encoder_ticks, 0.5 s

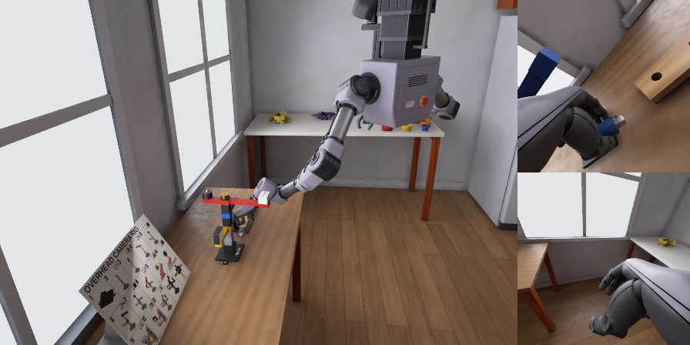R joints -5 56 116 74 -58 18, 460 -352 299, -8 46 -88, 99 17 0, 48, tips 15 16 124, 23 78 126, 5 79 125, -11 40 66, -27 38 59. L joints -32 46 85 -2 -44 74, 246 649 65, -16 14 -98, -67 -75 0, 24, tips 15 -29 124, 22 -68 125, 5 -68 125, -12 -42 56, -28 -40 51. Torso joints 654. Base. Camera -947 1322 897, 78 -50 -38, -56 -83 -5
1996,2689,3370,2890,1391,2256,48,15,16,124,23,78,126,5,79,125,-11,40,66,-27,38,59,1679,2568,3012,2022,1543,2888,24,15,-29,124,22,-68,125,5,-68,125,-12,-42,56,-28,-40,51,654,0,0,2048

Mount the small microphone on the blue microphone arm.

1997,2688,3369,2889,1390,2255,48,15,15,124,24,78,126,5,79,125,-11,40,66,-27,38,59,1558,2578,3249,1917,1259,2878,9,20,-63,110,20,-49,119,5,-51,118,-12,-43,56,-27,-40,51,654,0,0,2048
